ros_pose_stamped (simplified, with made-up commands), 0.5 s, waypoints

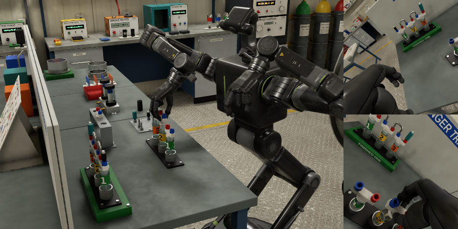R 420 -42 161, 2 -3 -100, 99 -14 2, 13, tips 15 34 125, 23 62 125, 6 61 126, -10 43 56, -22 42 51. L 308 275 256, 0 0 -100, -100 0 0, 56, tips 15 -11 125, 24 -82 125, 7 -82 125, -10 -40 66, -21 -39 60. Base. Camera 1111 1178 706, -48 -80 -36, -85 52 -3
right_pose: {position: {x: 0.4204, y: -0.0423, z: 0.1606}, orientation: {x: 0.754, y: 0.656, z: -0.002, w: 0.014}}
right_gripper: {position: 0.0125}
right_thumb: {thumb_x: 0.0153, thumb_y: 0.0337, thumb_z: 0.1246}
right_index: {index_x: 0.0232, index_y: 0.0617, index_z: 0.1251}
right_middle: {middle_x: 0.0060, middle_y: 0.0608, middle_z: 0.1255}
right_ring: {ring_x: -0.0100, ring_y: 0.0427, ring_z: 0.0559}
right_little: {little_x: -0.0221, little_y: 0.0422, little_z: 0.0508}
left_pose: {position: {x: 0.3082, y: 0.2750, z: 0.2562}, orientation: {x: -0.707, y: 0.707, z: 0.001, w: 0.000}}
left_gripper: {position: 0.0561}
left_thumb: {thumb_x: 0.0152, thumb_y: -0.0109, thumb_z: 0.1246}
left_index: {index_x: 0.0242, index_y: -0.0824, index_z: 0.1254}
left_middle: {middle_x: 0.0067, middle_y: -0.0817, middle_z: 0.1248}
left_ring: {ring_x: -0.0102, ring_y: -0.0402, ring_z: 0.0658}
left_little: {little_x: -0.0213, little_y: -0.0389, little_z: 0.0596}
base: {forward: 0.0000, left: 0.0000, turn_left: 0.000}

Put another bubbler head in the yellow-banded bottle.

right_pose: {position: {x: 0.4206, y: -0.0422, z: 0.1296}, orientation: {x: 0.754, y: 0.656, z: -0.002, w: 0.014}}
right_gripper: {position: 0.0001}
right_thumb: {thumb_x: 0.0171, thumb_y: 0.0565, thumb_z: 0.1160}
right_index: {index_x: 0.0221, index_y: 0.0524, index_z: 0.1222}
right_middle: {middle_x: 0.0052, middle_y: 0.0492, middle_z: 0.1207}
right_ring: {ring_x: -0.0105, ring_y: 0.0422, ring_z: 0.0565}
right_little: {little_x: -0.0217, little_y: 0.0423, little_z: 0.0507}
left_pose: {position: {x: 0.3084, y: 0.2750, z: 0.2562}, orientation: {x: -0.707, y: 0.707, z: 0.001, w: 0.000}}
left_gripper: {position: 0.0565}
left_thumb: {thumb_x: 0.0152, thumb_y: -0.0110, thumb_z: 0.1246}
left_index: {index_x: 0.0242, index_y: -0.0831, index_z: 0.1253}
left_middle: {middle_x: 0.0067, middle_y: -0.0818, middle_z: 0.1249}
left_ring: {ring_x: -0.0103, ring_y: -0.0402, ring_z: 0.0650}
left_little: {little_x: -0.0210, little_y: -0.0388, little_z: 0.0597}
